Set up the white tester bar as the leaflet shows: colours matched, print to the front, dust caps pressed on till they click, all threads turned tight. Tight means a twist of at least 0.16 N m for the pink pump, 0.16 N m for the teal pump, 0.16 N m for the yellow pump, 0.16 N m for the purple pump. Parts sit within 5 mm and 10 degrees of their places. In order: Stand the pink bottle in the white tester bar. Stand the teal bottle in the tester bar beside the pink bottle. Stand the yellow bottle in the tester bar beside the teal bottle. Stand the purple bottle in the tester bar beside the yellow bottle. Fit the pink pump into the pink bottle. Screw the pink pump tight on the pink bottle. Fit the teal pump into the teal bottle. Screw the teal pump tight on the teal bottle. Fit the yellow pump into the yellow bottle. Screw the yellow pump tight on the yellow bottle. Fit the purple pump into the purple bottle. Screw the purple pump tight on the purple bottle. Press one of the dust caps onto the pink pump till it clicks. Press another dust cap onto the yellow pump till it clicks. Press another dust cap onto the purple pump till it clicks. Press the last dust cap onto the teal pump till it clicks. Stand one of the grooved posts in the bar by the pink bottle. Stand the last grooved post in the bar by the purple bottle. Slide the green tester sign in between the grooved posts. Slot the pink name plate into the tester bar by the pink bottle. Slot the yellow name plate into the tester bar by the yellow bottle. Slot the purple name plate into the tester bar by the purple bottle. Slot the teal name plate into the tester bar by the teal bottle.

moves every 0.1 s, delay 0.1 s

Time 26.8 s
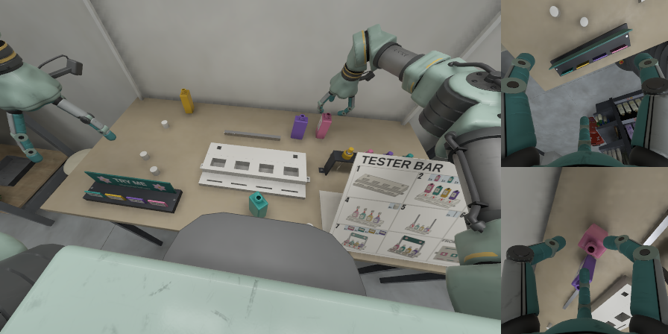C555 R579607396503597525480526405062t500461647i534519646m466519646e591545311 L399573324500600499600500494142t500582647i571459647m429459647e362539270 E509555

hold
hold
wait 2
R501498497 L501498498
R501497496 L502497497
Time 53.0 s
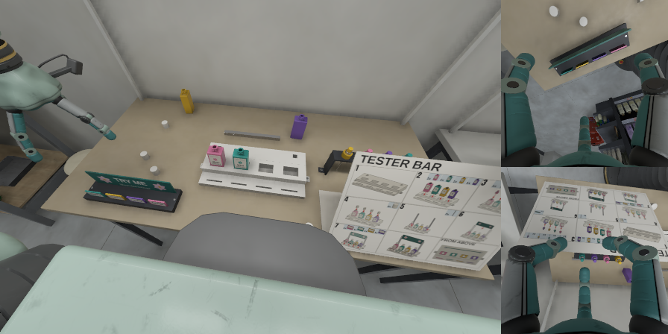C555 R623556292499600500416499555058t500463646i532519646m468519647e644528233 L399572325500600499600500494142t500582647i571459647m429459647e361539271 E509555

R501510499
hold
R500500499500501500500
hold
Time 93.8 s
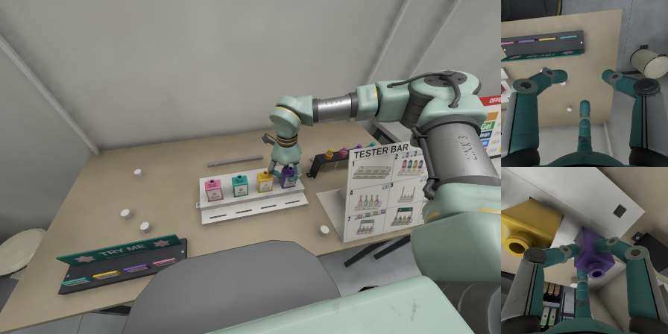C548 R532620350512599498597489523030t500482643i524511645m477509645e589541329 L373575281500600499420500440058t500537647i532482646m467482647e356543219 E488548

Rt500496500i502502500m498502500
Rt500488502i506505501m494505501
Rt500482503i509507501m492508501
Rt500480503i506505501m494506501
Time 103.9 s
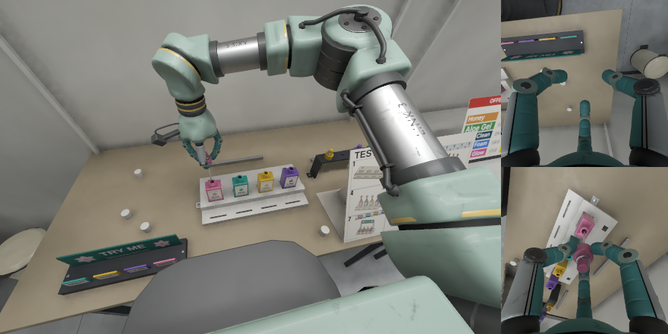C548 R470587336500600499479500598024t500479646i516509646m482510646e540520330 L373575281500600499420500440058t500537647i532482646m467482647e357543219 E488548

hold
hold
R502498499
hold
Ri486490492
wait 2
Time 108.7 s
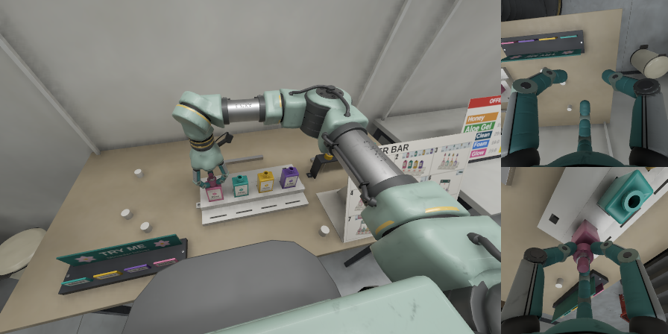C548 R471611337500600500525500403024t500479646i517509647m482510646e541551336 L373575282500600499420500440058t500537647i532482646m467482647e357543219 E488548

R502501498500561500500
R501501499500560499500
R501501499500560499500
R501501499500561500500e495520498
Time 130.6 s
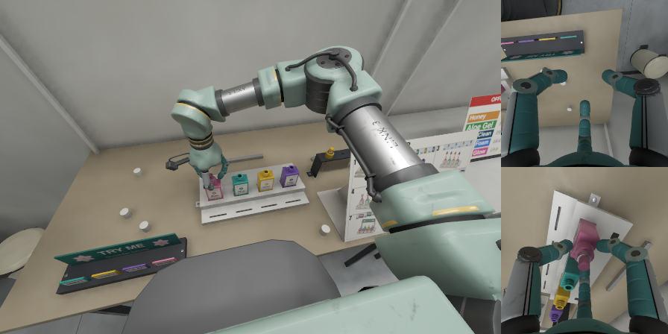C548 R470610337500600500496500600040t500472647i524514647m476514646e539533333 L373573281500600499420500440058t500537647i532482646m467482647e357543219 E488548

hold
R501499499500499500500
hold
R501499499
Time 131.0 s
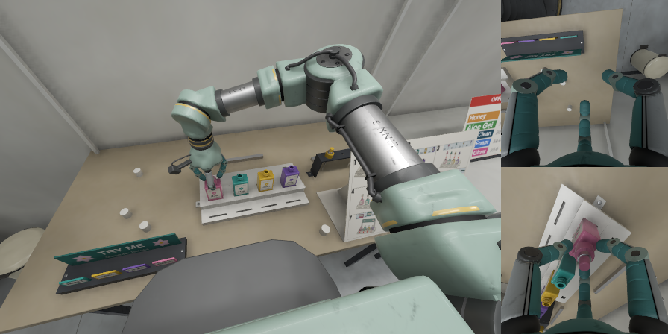C548 R470610337500600500477500597040t500472647i524514647m476514646e539533333 L373573281500600499420500440058t500537647i532482646m467482647e357543219 E488548

Rt500505500i496498500m504498500
hold
Rt500505500i496498500m504498500
Rt500505500i496498500m504498500
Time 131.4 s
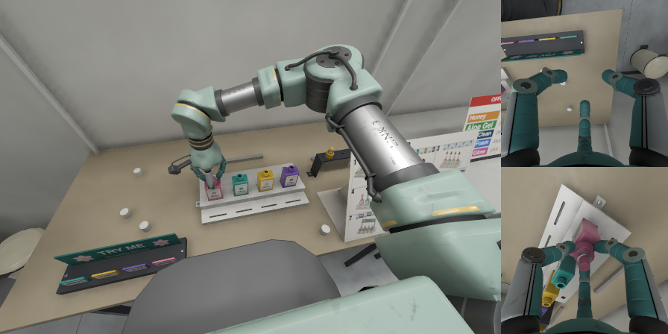C548 R470610337500600500477500597032t500477647i521512647m479512646e538533333 L373573281500600499420500440058t500537647i532482646m467482647e357543219 E488548

Rt500505500i496498500m504498500
Rt500506500i496497500m504498500
Rt500505498i494496497m505497498
Rt500515492i481489489m518489490
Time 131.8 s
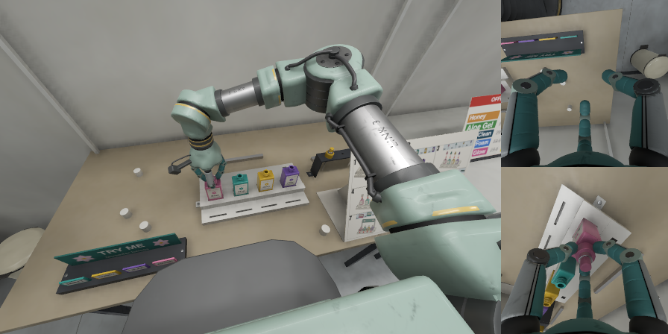C548 R470610337500600500477500597027t500480647i519511647m482511647e538533333 L373573281500600499420500440058t500537647i532482646m467482647e357543219 E488548

Rt500524486i470482479m529483480
Rt500526484i468481476m532481476
R501498499500509500500t500520489i474484483m525484483
R501499499500524500500t500518491i477486486m522486486
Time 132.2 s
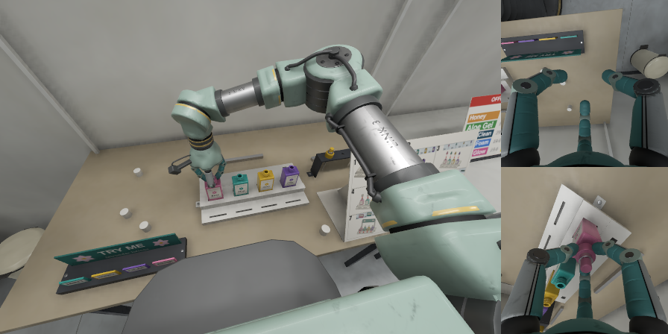C548 R470611337500600500477500597023t500482646i518511646m484511646e538533333 L373573281500600499420500440058t500537647i532482646m467482647e357543219 E488548

R501499499500540500500e499509502
R501500499500551500500
R502499500501557501500
R502499499501559500500
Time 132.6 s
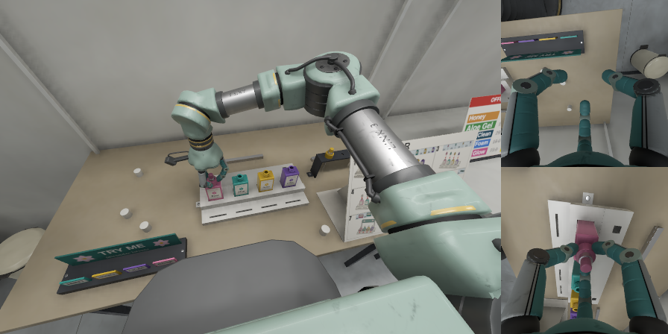C548 R470611337501600500520500598023t500482646i518510646m484511646e539536334 L373574281500600499420500440058t500537647i532482646m467482647e357543219 E488548

R502499499500559500500t500520489i473486483m525484483
R501499499500559500500t500523487i470484479m527482480
R501499499500560500500t500525485i467482476m530480477
R501499499501560500500t500523487i470484479m527482480e500515502
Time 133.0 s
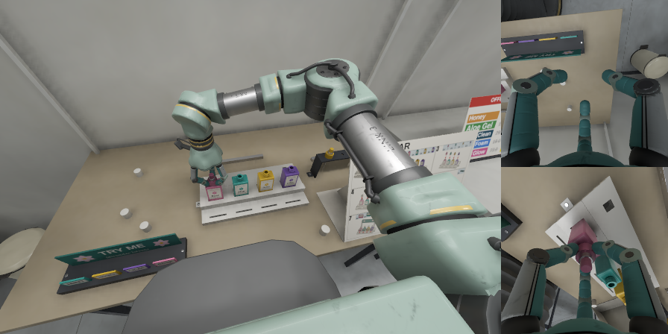C548 R470611337500600500587500550023t500482646i518510646m484511646e540538334 L373574281500600499420500440058t500537647i532482646m467482647e357543219 E488548

R501499499501560500500t500525485i467482476m530481477
R502499499501559500500
R502499499500559500500
R501499499500560500500
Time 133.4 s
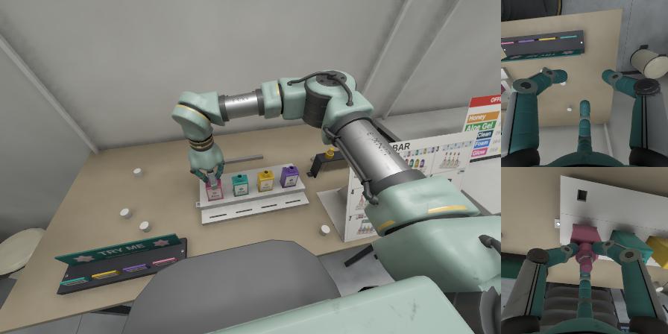C548 R470611337500600500597500476023t500482646i518510646m484511646e540543335 L373574281500600499420500440058t500537647i532482646m467482647e357543219 E488548

R501499500500560500500
R501499499500560500500t500522487i470484479m527482480
R502499499500559500500t500524486i467483476m529480477
R501499499501559500500
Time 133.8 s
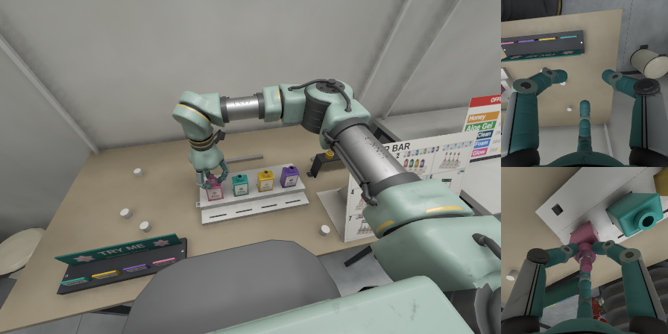C548 R470612337500600499553499415023t500482646i518510646m484511646e541547335 L373574281500600499420500440058t500537647i532482646m467482647e357543219 E488548

R501499499501560500500
R501499499500560500500
R501499499500560500500
R501499499500559500500e497518499
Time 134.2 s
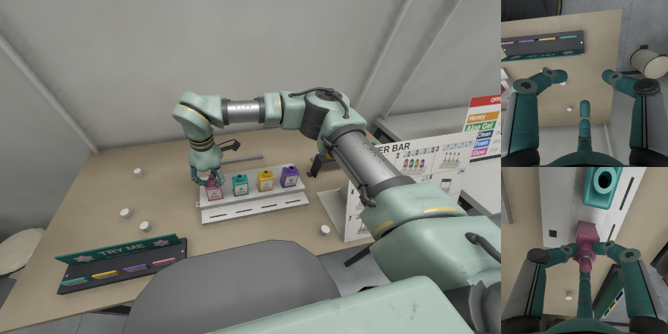C548 R470612337500600500480500402023t500482646i517511646m484510646e541552335 L373574281500600499420500440058t500537647i532482646m467482647e357543219 E488548

R501499499500556500500
R501499499500552500500t500522487i470484479m527482480
R502499499500542500500t500517491i476488485m521485486
R501499499500529500500t500520489i472487482m523483483
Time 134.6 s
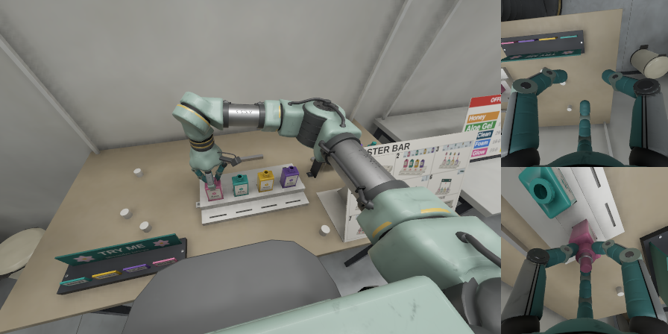C548 R470612337500600500421500438023t500482646i519509646m485512645e541558335 L373574281500600499420500440058t500537647i532482646m467482647e357543219 E488548

R502499499500520500500t500523487i468487479m525480481
R501499499500518500500t500525486i464487476m526477478
R501499499501518500500
R501498498501519500500i463489476
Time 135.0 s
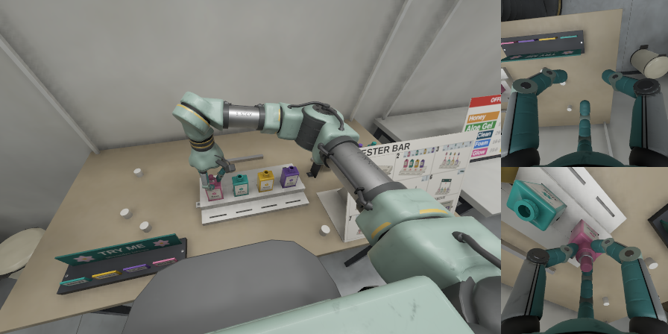C548 R470612337500600500407500463023t500482646i520507646m487513645e541560335 L373574281500600499420500440058t500537647i532482646m467482647e357543219 E488548

R501498498500518500500m524475479
R501498499500517500500
R501498499500513500500i462491476m523474479
hold
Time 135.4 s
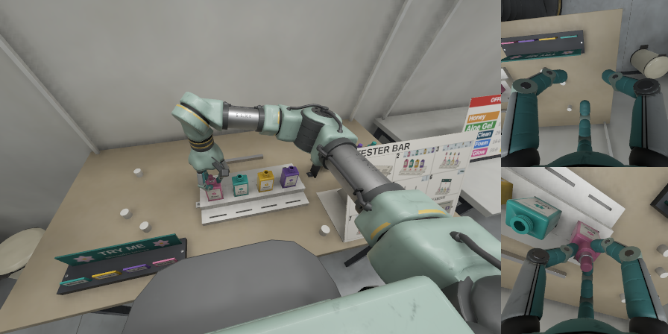C548 R470612337500600500401500483023t500482646i521506646m488513645e540562335 L373574281500600499420500440058t500537647i532482646m467482647e357543219 E488548

hold
Rt501525485i461493475m521472478
hold
Rt501525485i460494475m521470478
Rt501513494i477495490m513484491
Rt500500501i500499500m501500500
Rt500499500i501501500m499501500
R502499499t500498500i501502500m497501500
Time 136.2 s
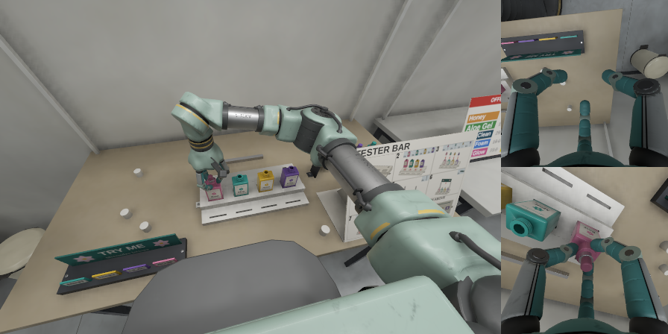C548 R470612337500600500401500486025t500481646i522506646m488515645e540562335 L373574281500600499420500440058t500537647i532482646m467482647e357543219 E488548

Rt500497499i501503499m496500499
Rt500491499i505506499m491501500
Rt500491500i504506500m490501501
Ri502505501m492500502
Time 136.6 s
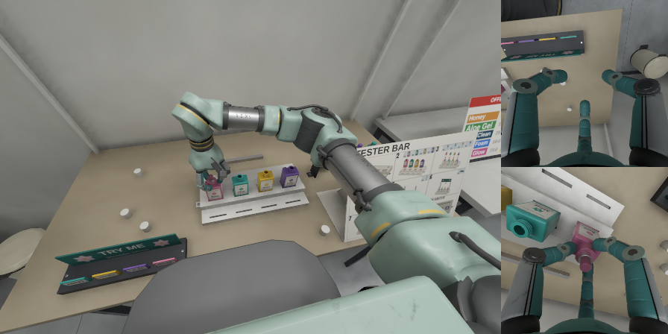C548 R470612337500600500401500487033t500476646i524509646m483516645e540562335 L373574281500600499420500440058t500537647i532482646m467482647e357543219 E488548

Ri500503501m496499501
hold
Rm499499500
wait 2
R501493499t500499500i500501500m498501500
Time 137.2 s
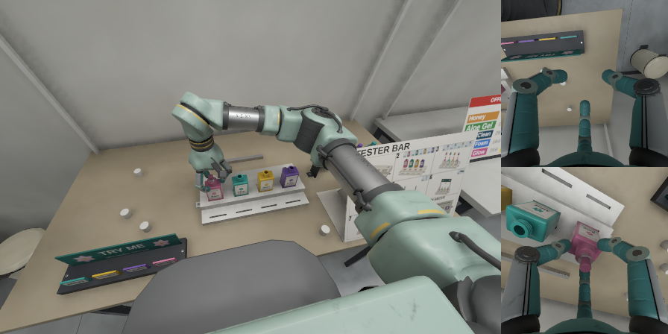C548 R470612337500600500401500487044t500470646i526514647m475515646e540562335 L373574281500600499420500440058t500537647i532482646m467482647e357543219 E488548

R501485499
R501470499
R503460500500499500500
R510459502500497500500
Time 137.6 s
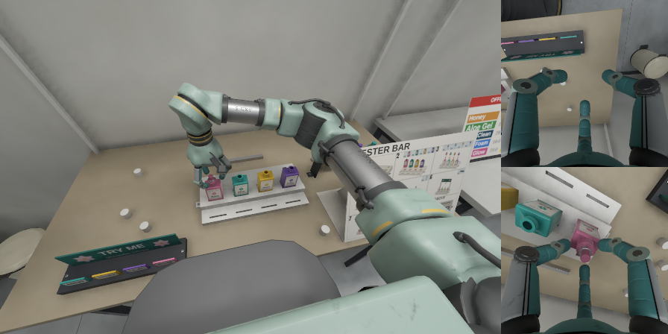C548 R470605337500600500401500487046t500469646i526515647m473516647e540559335 L373574281500600499420500440058t500537647i532482646m467482647e357543219 E488548

R520467504500495500500
R533480508500493500500
R543490512500491500500
R555497515500487500500
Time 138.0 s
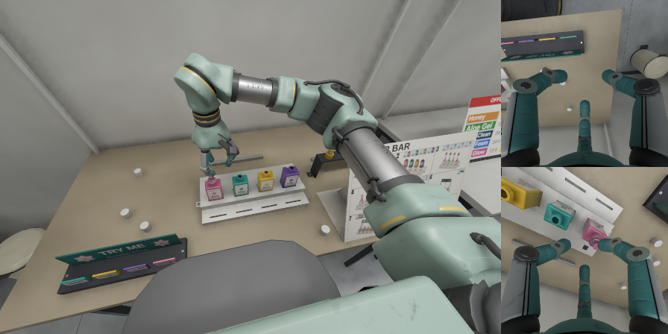C548 R478595339500600500402500480046t500469646i526515647m473516647e546550336 L373574281500600499420500440058t500537647i532482646m467482647e357543219 E488548

R564498518500484500500e558500498
R569498519500482500500e562499494
R569499519499480500500e561497490
R569499519500478500500e559493486
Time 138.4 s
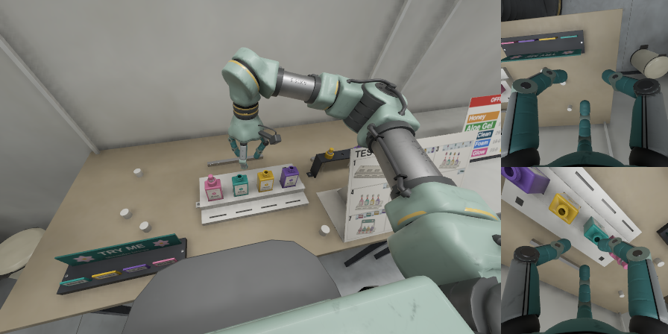C548 R501594346500600500408500461046t500469646i526515647m473516647e567549335 L373574281500600499420500440058t500537647i532482646m467482647e357543219 E488548

R569499519500477500500e558492482
R569499519500477500500
R569498519500476499500
R569499519500475499500
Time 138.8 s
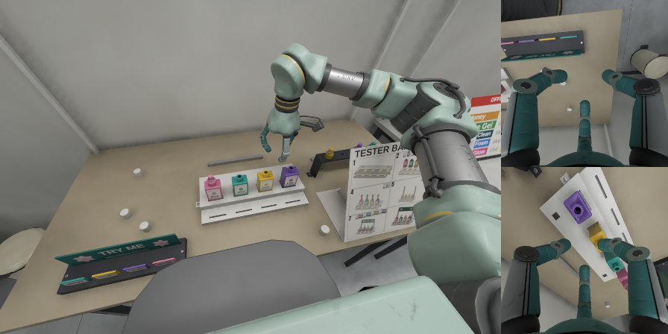C548 R523594353499600500421499439046t500469646i526515647m473516647e589546329 L373574281500600499420500440058t500537647i532482646m467482647e357543219 E488548

R570499519500474500500
R570499519500474500500
R570499519500475500500
R569499519500475499500
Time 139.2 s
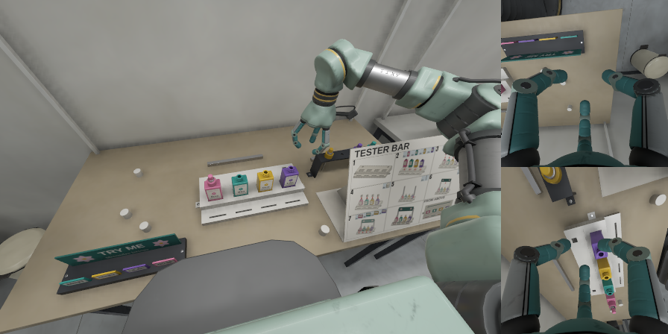C548 R552594361499600500448499414046t500469646i526515647m473516647e606543319 L373574281500600499420500440058t500537647i532482646m467482647e356543219 E488548

R569499520501475499500
R568499520501475500500
R568499519500476500500
R569498519500477500500
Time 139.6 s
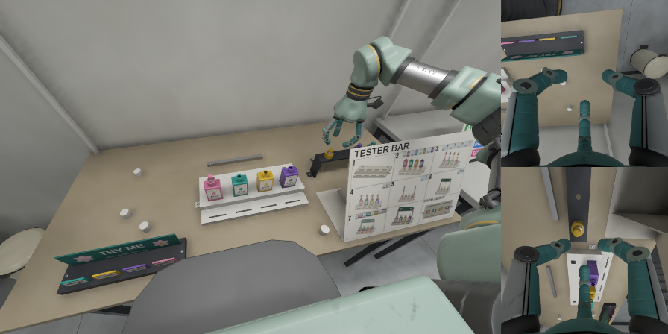C548 R577594369499600500477499403046t500469646i526515647m473516647e616541311 L373574281500600499420500440058t500537647i532482646m467482647e356543219 E488548

R569498519501479499500
R568499519501480499500
R566499518501482499500
R559500516501485499500
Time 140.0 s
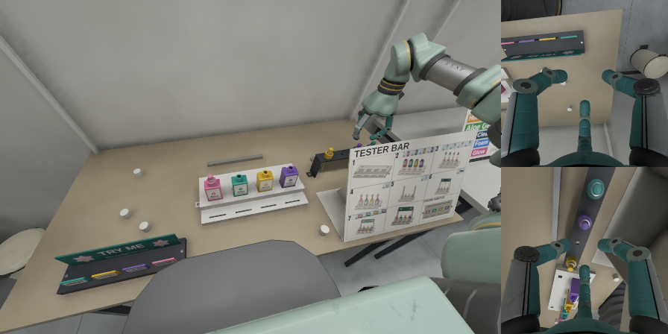C548 R602595376499600499504499400046t500469646i526515647m473516647e619540308 L373574281500600499420500440058t500537647i532482646m467482647e356543219 E488548

R549502513501488499500
R531512509500491499500
R517522504500493499500
R506526501
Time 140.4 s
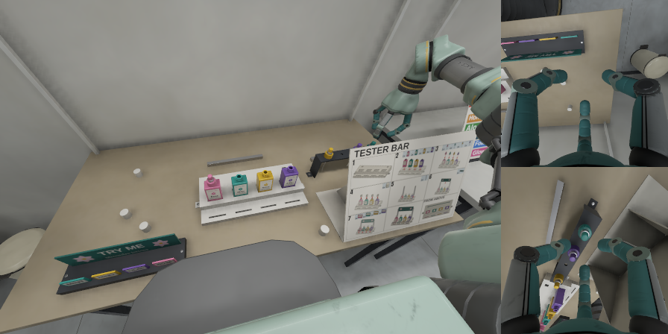C548 R619597381500600499518499402046t500469646i526515647m473516647e616540311 L373574281500600499420500440058t500537647i532482646m467482647e356543219 E488548

R501523499501498500500
R500514499
hold
hold
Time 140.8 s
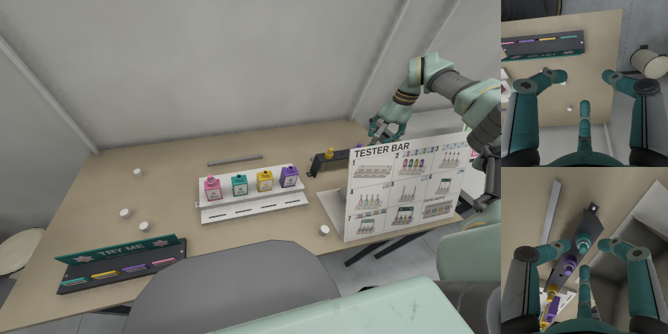C548 R620605382500600500521500402046t500469646i526515647m473516647e616545311 L373574281500600499420500440058t500537647i532482646m467482647e356543219 E488548

hold
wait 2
R499498498
R498498498
hold
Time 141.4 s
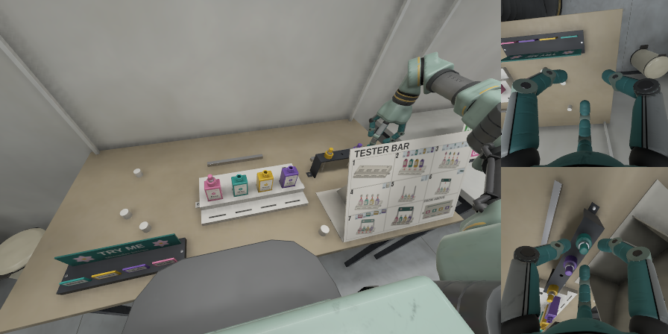C548 R620605382500600500521500402046t500469646i526515647m473516647e616545311 L373574281500600499420500440058t500537647i532482646m467482647e356543219 E488548

hold
hold
R500505498
R499512498
R499520498
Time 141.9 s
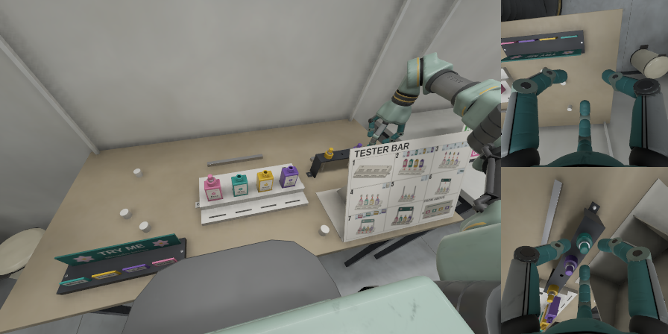C548 R619606381500600500521500402046t500469646i526515647m473516647e616545311 L373574281500600499420500440058t500537647i532482646m467482647e356543219 E488548

R499522499
R500519499
R500512499
R500505499
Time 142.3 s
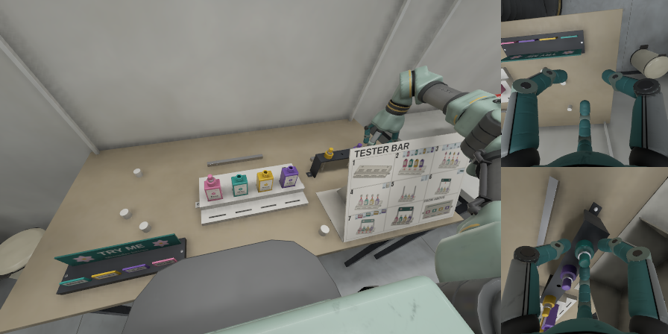C548 R619614381500600500521500402046t500469646i526515647m473516647e616549311 L373574281500600499420500440058t500537647i532482646m467482647e356543219 E488548

hold
hold
hold
Rt500504500i495497500m504497500
hold
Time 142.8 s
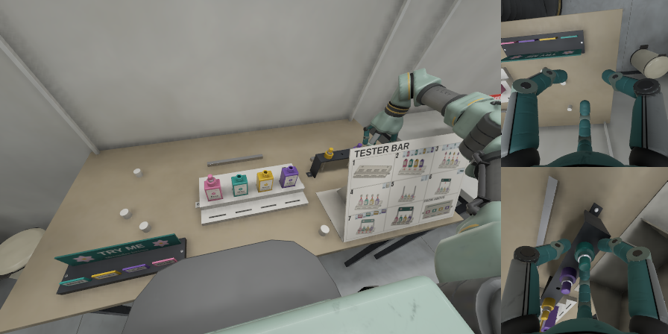C548 R619615381500600500521500402046t500469646i526515647m473516647e616550311 L373574281500600499420500440058t500537647i532482646m467482647e356543219 E488548

Rt500504500i495497500m504497500
Rt500504500i495497500m504498500
Rt500504500i495497500m504498500
Rt500504500i495497500m504498500
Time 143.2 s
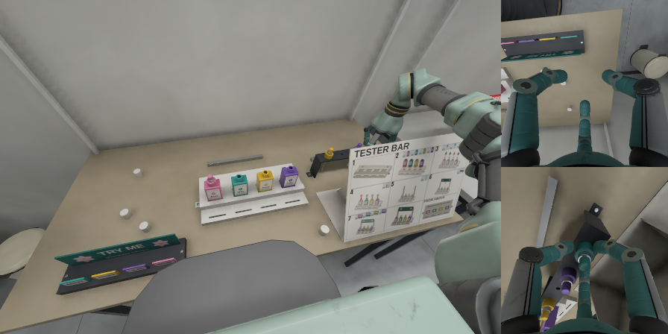C548 R619615381500600500521500402033t500475646i520511647m478513647e616550311 L373574281500600499420500440058t500537647i532482646m467482647e356543219 E488548

Rt500504500i495497500m504498500
Rt500504500i495497500m504498500
Rt500502499i496498498m503498499
Rt500507497i490494494m510494495
Rt500512494i484491490m515491491
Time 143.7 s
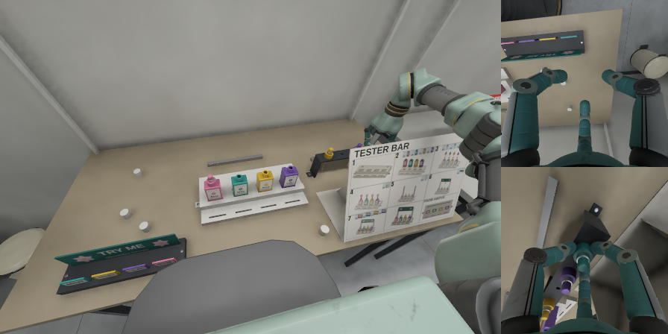C548 R619615381500600500521500402027t500478647i516510648m481511647e616550311 L373574281500600499420500440058t500537647i532482646m467482647e356543219 E488548

Rt500513494i484491490m516491491
R500496499i485491491
R500491498t500508497i490494495m510494495
R500480498
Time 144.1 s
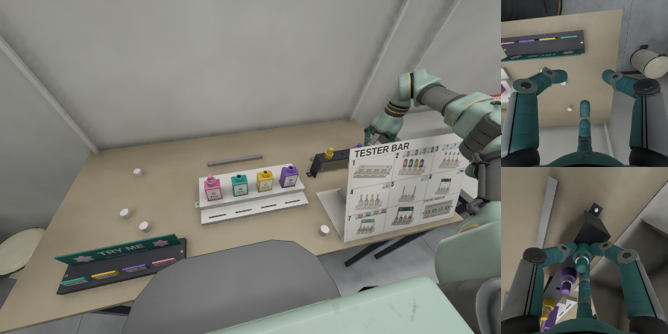C548 R619615381500600500521500402024t500478646i515509646m482510646e616550311 L373574281500600499420500440058t500537647i532482646m467482647e356543219 E488548

R500467498
R500455499
R500448499
R499452499
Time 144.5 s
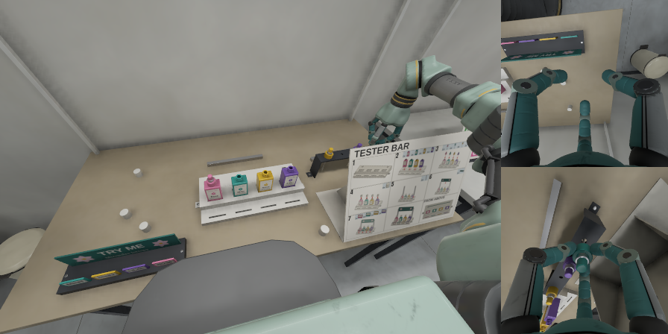C548 R619605381500600500521500402025t500478646i515509646m482511646e616545310 L373574281500600499420500440058t500537647i532482646m467482647e356543219 E488548

R499463499
R499478499
R500490499
hold
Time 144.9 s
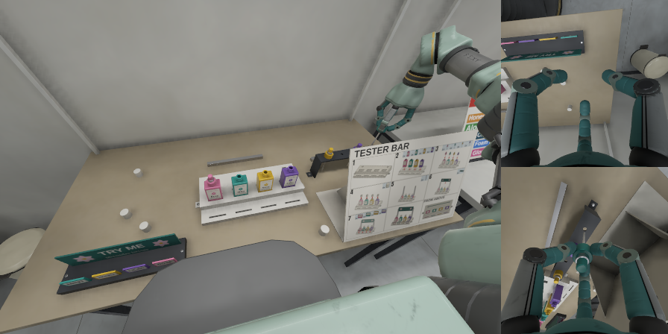C548 R619591382500600500521500402025t500478646i515509646m482511646e615538311 L373574281500600499420500440058t500537647i532482646m467482647e356543219 E488548

hold
hold
R500498498
R500494498e497496503 L500495499e500496502
R500488498e497489503 L500488499e500489502
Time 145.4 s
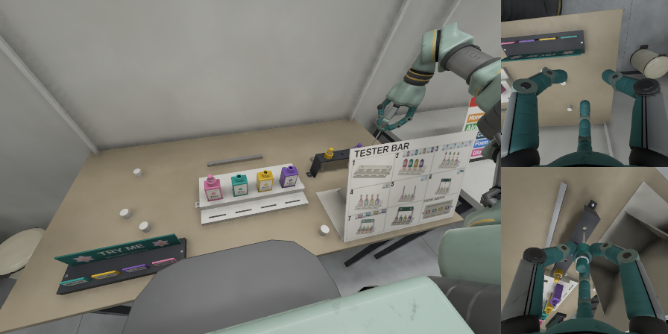C548 R619590382500600500521500402025t500478646i515509646m482511646e614537311 L373574281500600499420500440058t500537647i532482646m467482647e356543219 E488548

R500480499e497482503 L500480499e500481503
R500473499t500509496i491493495m510493495e497475503 L500473499e500475503
R500467498e496471503 L500467498e500471503
R499471498e496474503 L500471498e500473503
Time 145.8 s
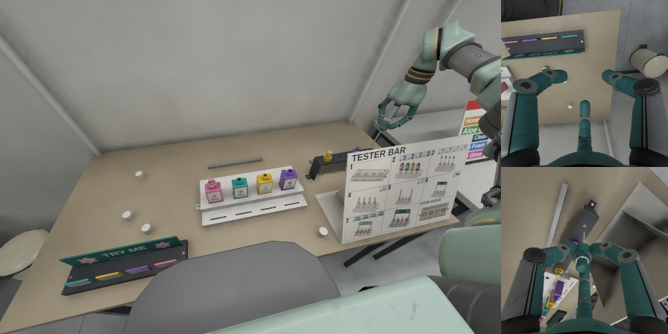C548 R619589381500600500521500402025t500478646i515509646m482510646e614537311 L373573282500600499420500440058t500537647i532482646m467482647e356543219 E488548

R500474498e496477503 L500474498e500476503
R500478499e497480503 L500479499e500478502
R500476499e497477503 L500476499e500476502
R499476499e497477503 L500476499e500475502
